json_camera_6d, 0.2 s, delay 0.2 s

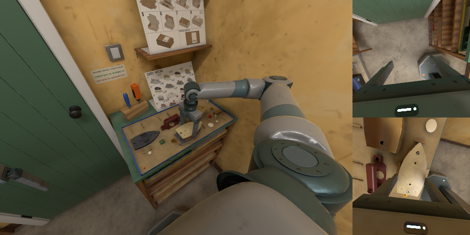R 70 67 705, 0 70 71, 62 56 -55, 93. L -534 278 398, 0 71 70, 83 -39 40, 128. Base. Head -34 44. Camera 621, 0 -71 -70
{"right": {"position": [0.070, 0.067, 0.705], "rotation": [0.786, -0.441, 0.433, 0.618, 0.559, -0.553], "gripper": 0.093}, "left": {"position": [-0.534, 0.278, 0.398], "rotation": [-0.563, -0.578, 0.591, 0.827, -0.393, 0.402], "gripper": 0.128}, "base": [0.000, 0.000, 0.000], "head": [-0.597, 0.774]}

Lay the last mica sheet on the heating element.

{"right": {"position": [0.069, 0.071, 0.709], "rotation": [0.786, -0.441, 0.433, 0.618, 0.559, -0.553], "gripper": 0.087}, "left": {"position": [-0.534, 0.278, 0.398], "rotation": [-0.563, -0.579, 0.590, 0.827, -0.394, 0.402], "gripper": 0.128}, "base": [0.000, 0.000, 0.000], "head": [-0.596, 0.774]}
